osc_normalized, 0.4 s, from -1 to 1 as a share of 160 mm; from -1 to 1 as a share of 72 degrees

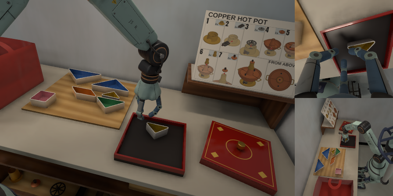R 391 -329 96, 1 1 -100, -69 -72 -1, 30, tips 0 -23 147, 20 11 147, -19 11 146. Base. Camera -145 -414 528, 82 13 -55, 22 -97 10

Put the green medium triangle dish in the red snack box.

[0.255, 0.619, -0.087, -0.010, 0.002, 0.011, 0.58, 0.000, 0.000, 0.000, 0.000, 0.000, 0.000, 0.000, 0.000, 0.000, 0.000, 0.000, 0.000]
